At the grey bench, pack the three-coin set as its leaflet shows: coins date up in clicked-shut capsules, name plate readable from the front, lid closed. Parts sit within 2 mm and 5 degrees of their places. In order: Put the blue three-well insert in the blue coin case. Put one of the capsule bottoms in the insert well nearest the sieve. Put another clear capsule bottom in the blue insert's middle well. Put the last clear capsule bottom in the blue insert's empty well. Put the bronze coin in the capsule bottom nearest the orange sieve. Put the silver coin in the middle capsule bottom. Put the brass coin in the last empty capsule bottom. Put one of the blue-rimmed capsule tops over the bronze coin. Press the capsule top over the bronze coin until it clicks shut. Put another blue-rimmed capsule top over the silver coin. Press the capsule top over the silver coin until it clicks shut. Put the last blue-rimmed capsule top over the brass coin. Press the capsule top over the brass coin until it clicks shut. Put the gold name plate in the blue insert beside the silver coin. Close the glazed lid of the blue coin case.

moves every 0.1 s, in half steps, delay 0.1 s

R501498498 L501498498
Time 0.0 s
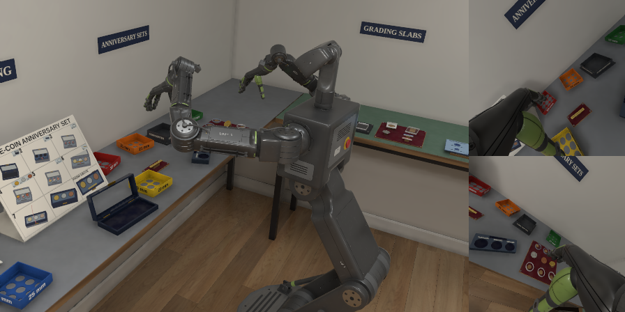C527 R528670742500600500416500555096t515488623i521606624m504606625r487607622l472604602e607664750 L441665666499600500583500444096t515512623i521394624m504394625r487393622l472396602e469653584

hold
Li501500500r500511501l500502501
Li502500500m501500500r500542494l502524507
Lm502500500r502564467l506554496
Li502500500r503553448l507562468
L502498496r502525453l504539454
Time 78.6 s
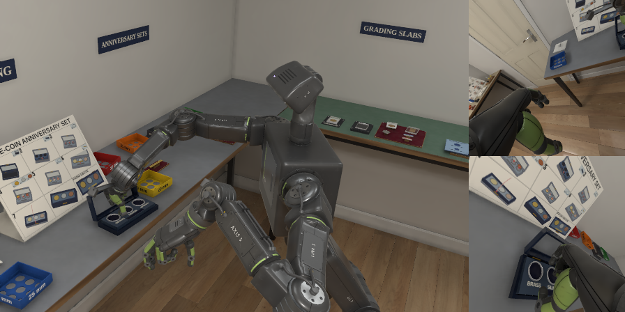C527 R415721575512599511434500575029t516516607i516577608m506544574r490540565l478539558e465655615 L472687472500600500599500511077t515499625i524407625m506407625r490460566l478461560e542664418

R483466516496462505500t500500499i500501500m500500502r500500502l501500501
R483468516496462505500m500500501r500500501
R483466516496464503500l500500501
R481462515496464503500
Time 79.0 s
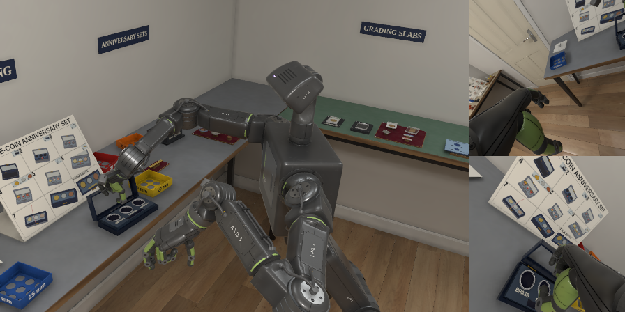C527 R411713578506599510416499554027t516518606i516576607m506544574r490540566l479539559e467650625 L472687472500600500599500511077t515499625i524407625m506407626r490460566l478461560e542664418

R481462517495468502500
R481464517495478502500
R487472514497488501500
R494484508
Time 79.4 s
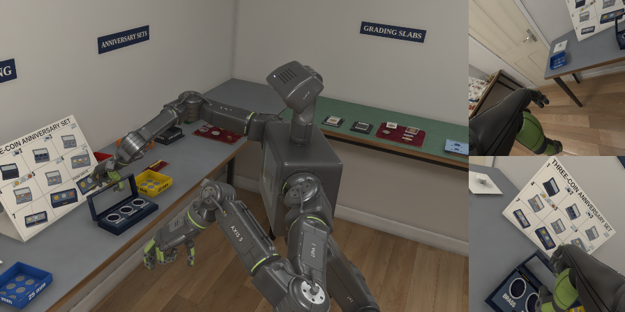C527 R406706581503600508406500534027t516518606i516577607m506544574r490540566l479539560e470646633 L472687472500600500599500511077t515499625i524407625m506407626r490460566l478461560e542664418

L502498501
hold
hold
B500498498
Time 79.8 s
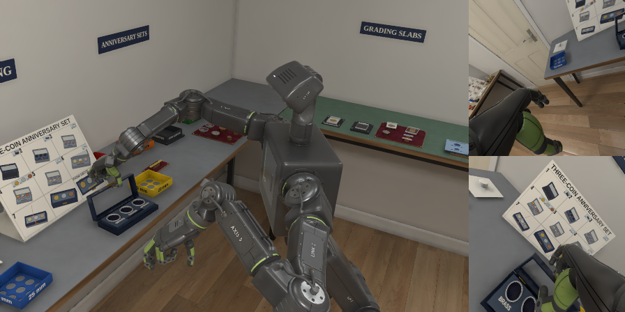C527 R405704582502600508405500532028t516518606i516577607m506544574r490540566l479539560e471646634 L472687472500600500599500511077t515499625i524407625m506407626r490460566l478461560e542664418

B501492490
B502484479
B502475468
B503467458
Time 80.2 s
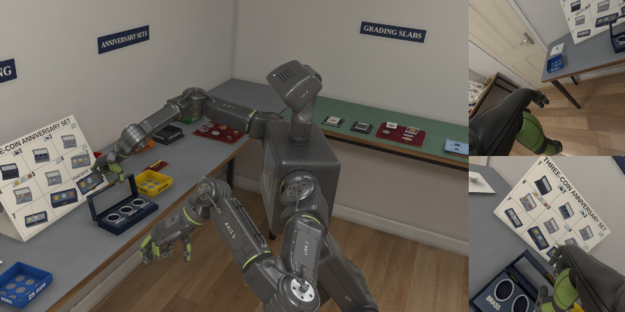C527 R406704591503600509407499536028t516518606i516577607m506544574r490540566l479539560e472646640 L468687479500600500600500506077t515499625i524407625m506407626r490460566l478461560e537665422

B503460449
B503454440
B503448433
B504444428
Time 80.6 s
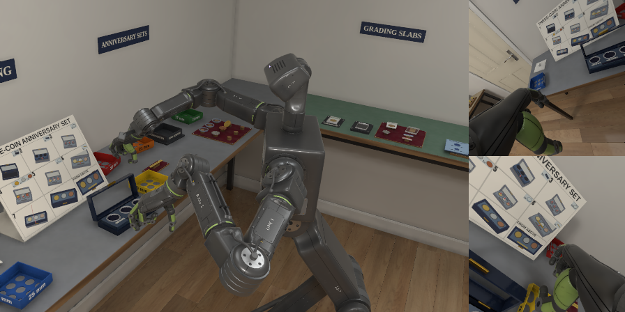C527 R411705634504600508414500551028t516518606i516577607m506544574r490540566l479539560e484646668 L455687514500600500600500490077t515499625i524407625m506407625r490460566l478461560e516665443

B503441423
B503439421
B503437419
B503438420
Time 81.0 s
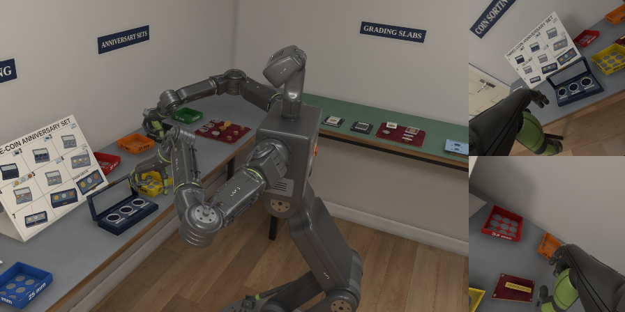C527 R431704692506600506428500569028t516518606i516577607m506544574r490540566l479539560e509646707 L446687564500600500595500468077t515499625i524407625m506407625r490460566l478461560e490664480

B503440422
B503442425
B503446431
B503452438
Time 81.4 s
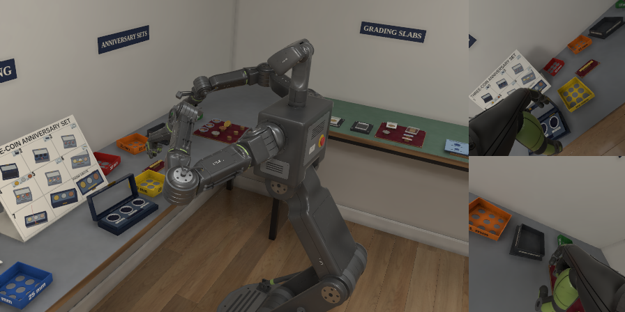C527 R464704743507600505446500584028t516518606i516577607m506544574r490540566l479539560e543645741 L449687615500600500585500447077t515499625i524407625m506407625r490460566l478461560e473664524

B503458445
B503464454
B502472463
B502480474
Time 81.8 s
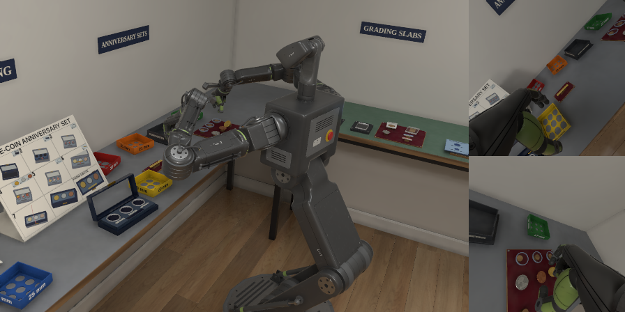C527 R492704773507600504459500591028t516518606i516577607m506544574r490540566l479539560e573645759 L458687649500600499576500435077t515499625i524407625m506407625r490460566l478461560e466664558

B501489485
hold
hold
hold
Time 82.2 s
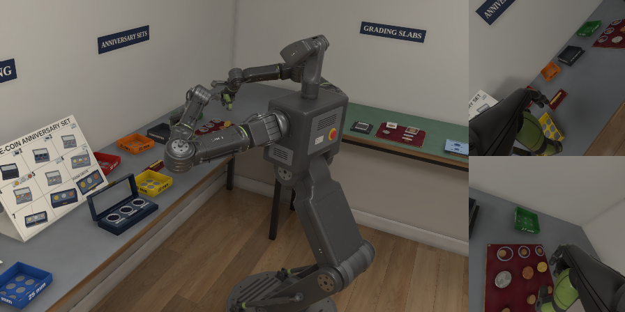C527 R500704779508600503463500593028t516518606i516577607m506544574r490540566l479539560e582645764 L461687657500600500573500432077t515499625i524407625m506407625r490460566l478461560e466664568

hold
hold
R503518512499492502500
R502534519499482502500
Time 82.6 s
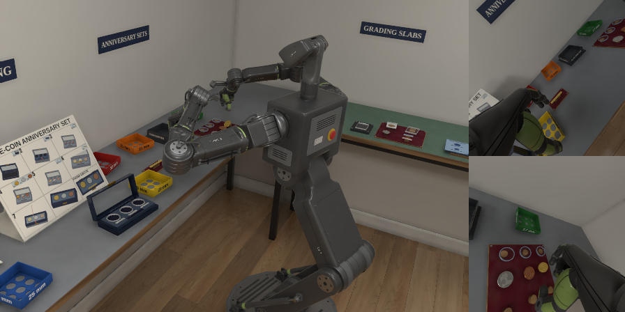C527 R499705779508600504462499593028t516518606i516577607m506544574r490540566l479539560e582646764 L460687656500600500573500432077t515499625i524407625m506407626r490460566l478461560e466664568

R501538521498474504500
R500532518499468506500
R501528516499466506500
R501526516497466505500
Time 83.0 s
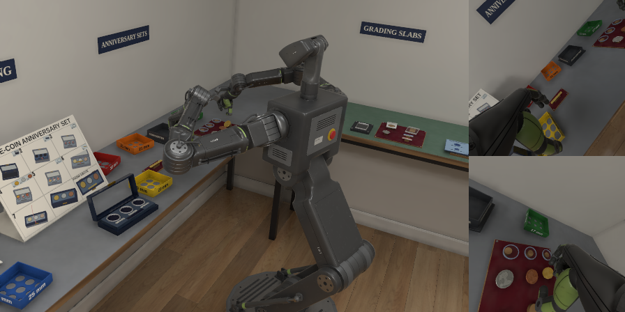C527 R499713783504600504444499583028t516518606i516577607m506544574r490540566l479539560e586650766 L460687656500600500573500432077t515499625i524407625m506407625r490460566l478461560e466664568

R501526516497466505500
R501528516497466505500
R500534513496464503500
R500540513496466503500
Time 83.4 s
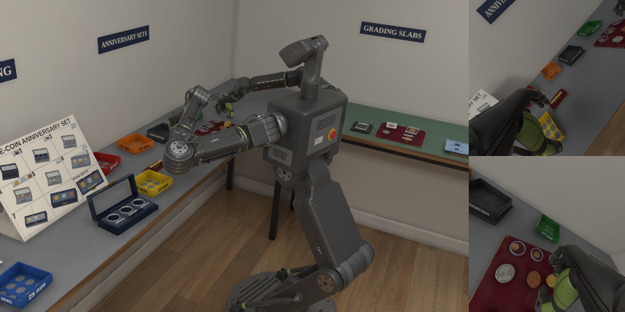C527 R498719786500600502425499566028t516518606i516577607m506544574r490540566l479539560e592654767 L460687656500600500573500432077t515499625i524407625m506407626r490460566l478461560e466664568

R500542509498478504500
R502538505499490502500
R502530501
R503518499
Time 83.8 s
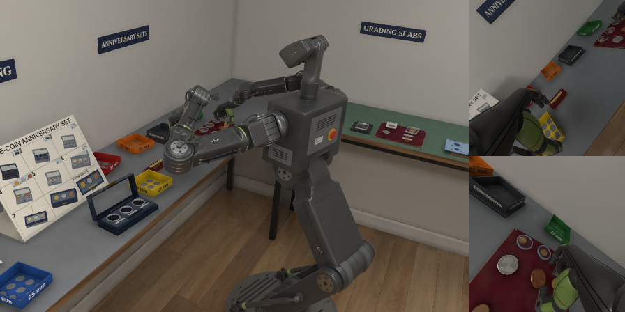C527 R498728788499600500416499555028t516518606i516577607m506544574r490540566l479539560e593659767 L460687657500600500573500432077t515499625i524407625m506407625r490460566l478461560e466664568

R501506498
hold
R503498499
hold
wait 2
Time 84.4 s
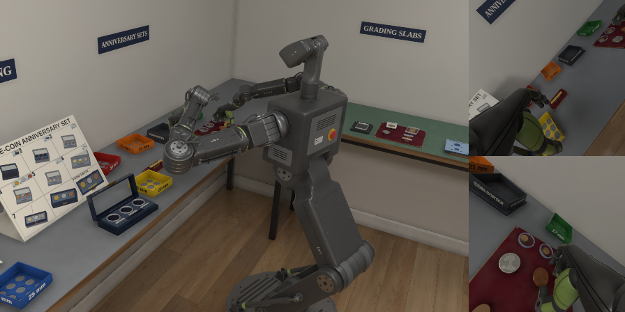C527 R498730788499600500416499555028t516518606i516577607m506544574r490540566l479539560e593660767 L460687656500600500573500432077t515499625i524407625m506407625r490460566l478461560e466664568

hold
hold
R501498498
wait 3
R501506498
R500516496
R500520496
R502516496
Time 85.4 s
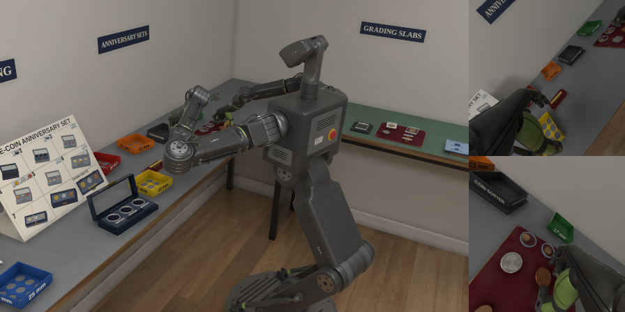C527 R497732787499600500416499555028t516518606i516577607m506544574r490540566l479539560e592661767 L460687656500600500573500432077t515499625i524407625m506407626r490460566l478461560e466664568

R503508499
R503504499
hold
hold
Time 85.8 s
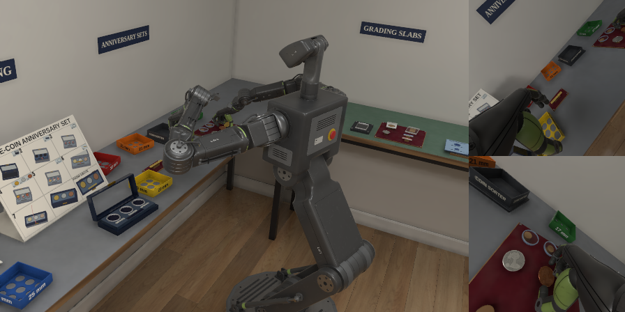C527 R497734787499600500416499555028t516518606i516577607m506544574r490540566l479539560e592663767 L460687656500600500573500432077t515499625i524407625m506407626r490460566l478461560e466664568

Rt500505500i500495500
hold
Rt501504500
Rt501502500i501495501
hold
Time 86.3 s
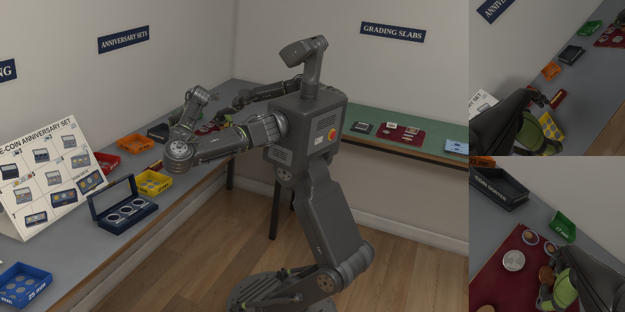C527 R497735787499600500416499555021t516522606i517572607m506544574r490540566l479539560e592663767 L460687656500600500573500432077t515499625i524407625m506407626r490460566l478461560e466664568

Rt499499500i500498500
Rt499502499i500497498m500500497r500500497l500500498
hold
Rt501506498i501495498m500500497l501500497
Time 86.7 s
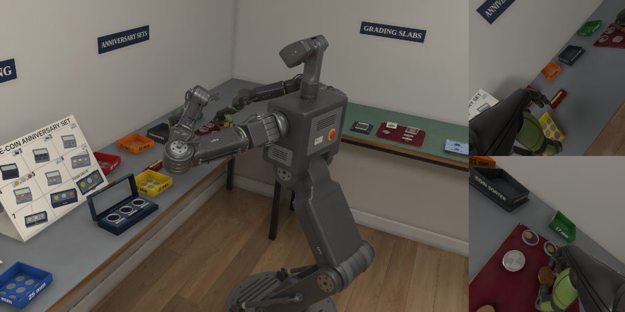C527 R497734787499600500416499555022t516520607i517570608m506544574r490540565l479539559e592663767 L460687656500600500573500432077t515499625i524407625m506407625r490460566l478461560e466664568

Rm500500497r500500497l501501497
Ri501494498m500500497
Rt500505499m500500497r500500497l500500498
Rm500500497r500500497l500500498
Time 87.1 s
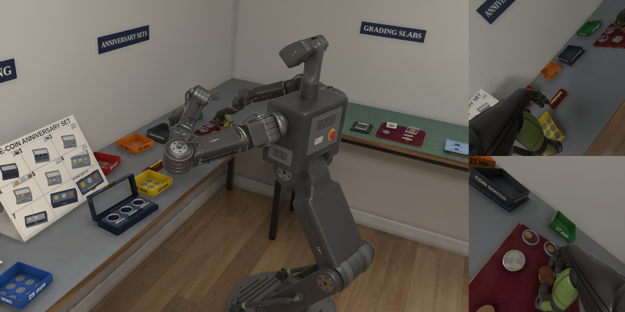C527 R497734787499600500416499555021t517521607i517571608m506544569r490540561l479540556e592663767 L460687656500600500573500432077t515499625i524407625m506407625r490460566l478461560e466664568

hold
R502490501m500500497r500501497l500501498
R502480501
R503460499m500500497l500501498
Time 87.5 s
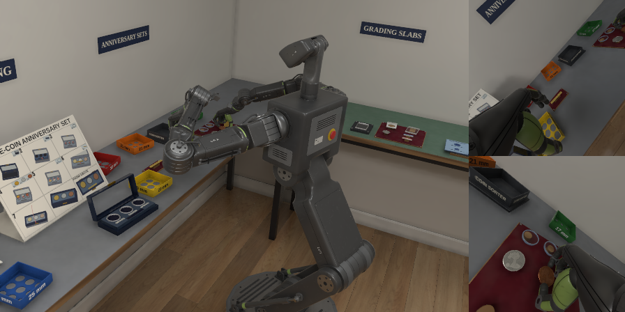C527 R497734787499600500416499555021t517521607i517571608m506544566r491540559l479540553e592663767 L460687656500600500573500432077t515499625i524407625m506407625r490460566l478461560e466664568

R502444496m500501498r499501499
R502434487502512501500
R498432477503524499500
R499444470502532496500m500501499r500501499l500501499
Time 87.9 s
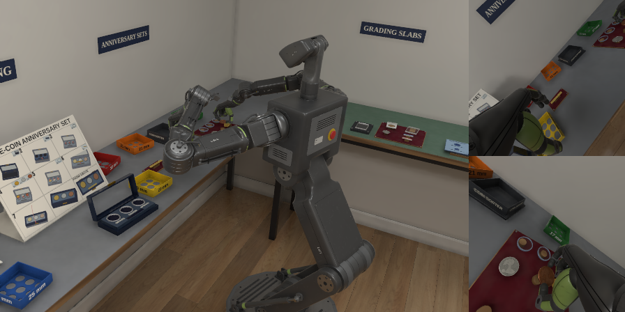C527 R497724786499600501418498558021t517521607i517571608m506544563r490542557l478541552e593658767 L460687657500600500573500432077t515499625i524407625m506407625r490460566l478461560e466664568

R497458470502534496500
R499466470504534497500
R499464470504534497500
R498462468502534496500
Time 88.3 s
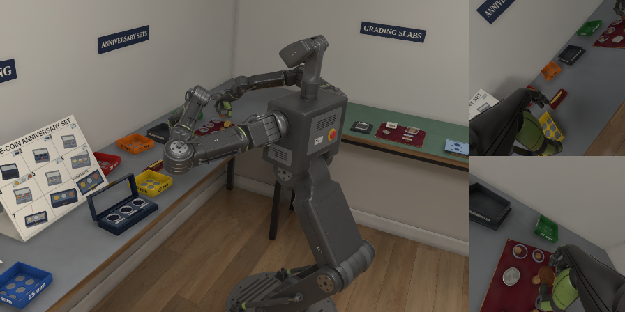C527 R497714781501600503435498576022t517521607i517571608m506545563r490542556l478542551e589652766 L460687656500600500573500432077t515499625i524407625m506407625r490460566l478461560e466664568

R497460465500532496500e459468484
R499464466500524496500e467472486
R500468473501514498500
R501480485501506498500
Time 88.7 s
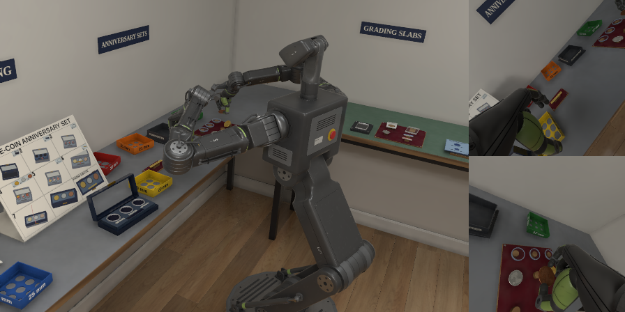C527 R496707774505600503453499588022t517521607i517571608m506545563r490542556l478542551e582647764 L460687656500600500573500432077t515499625i524407625m506407625r490460566l478461560e466664568

hold
hold
hold
hold
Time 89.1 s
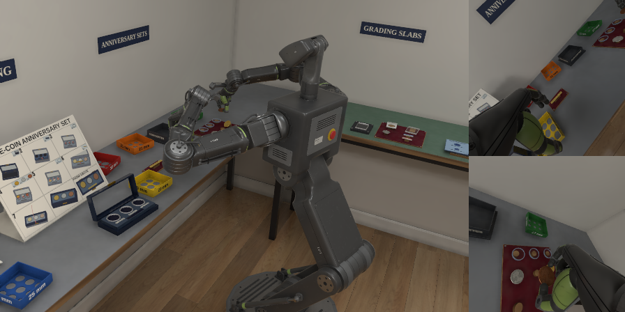C527 R496704772506600504456499590022t517521607i517571608m506545563r490542556l478542551e580645763 L460687656500600500573500432077t515499625i524407625m506407625r490460566l478461560e466664568

hold
B499502503
B498508511
B496516523
B493524536
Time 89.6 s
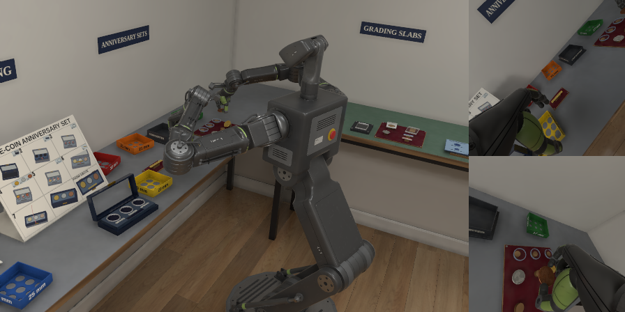C527 R494705770505600503454499589022t517521607i517571608m506545563r490542556l478542551e578646762 L460687654500600499574500433077t515499625i524407625m506407626r490460566l478461560e466664566

B490531547
B487538557
B486543565
B484547571
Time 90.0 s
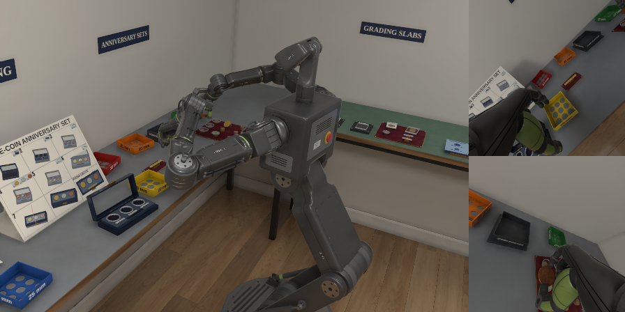C527 R472704746505600504443499582022t517521607i517571608m506545563r490542556l478542551e557645749 L454687626500600499582500443077t515499625i524407625m506407625r490460566l478461560e472664539

B483549575
B482550577
B482550578
B482550576
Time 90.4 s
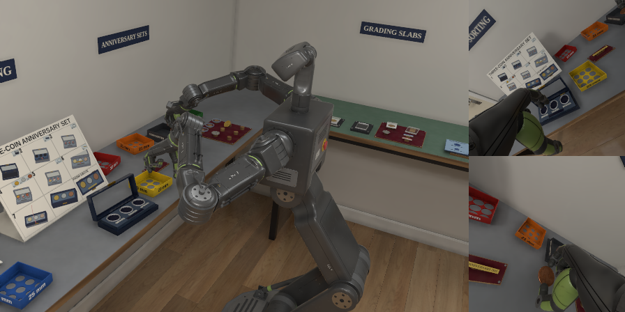C527 R444704699504600505426499568022t517521607i517571608m506545563r490542556l478542551e526645721 L452687579500600500593500462077t515499625i524407625m506407625r490460566l478461560e489664498

B484547572
B486543566
B487538559
B489532549
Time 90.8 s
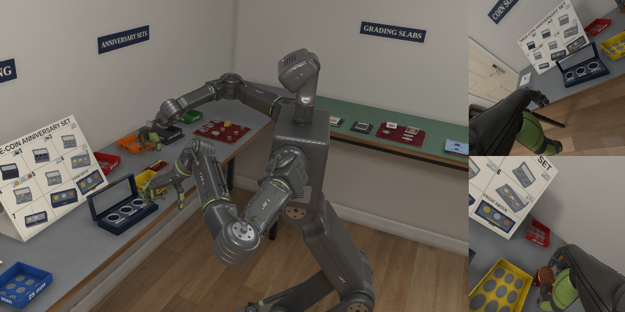C527 R427704648503600507413499550022t517521607i517571608m506545563r490542556l478542551e502645688 L461687532500600500599500483077t515499625i524407625m506407626r490460566l478461560e514664463

B492525538
B495518527
B498510514
hold
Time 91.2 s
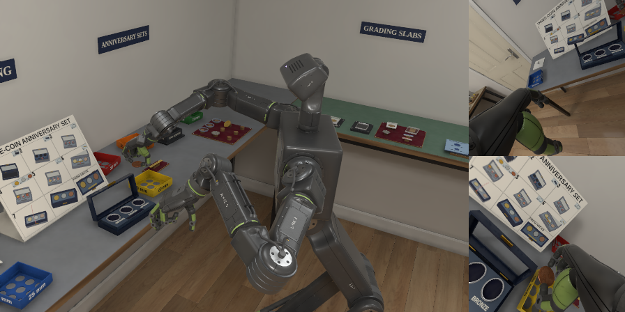C527 R423704619502600507408499539022t517521607i517571608m506545563r490542556l478542551e493646668 L470687508500600500600500495077t515499625i524407625m506407626r490460566l478461560e531665446

hold
hold
hold
hold
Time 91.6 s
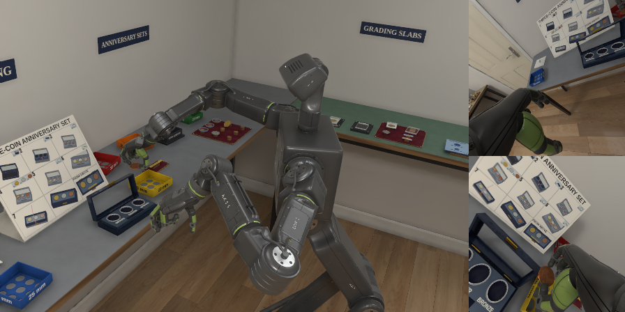C527 R422705619502600506408500539022t517521607i517571608m506545563r490542556l478542551e492646667 L470687508500600500600500496077t515499625i524407625m506407626r490460566l478461560e532665444

hold
hold
hold
hold
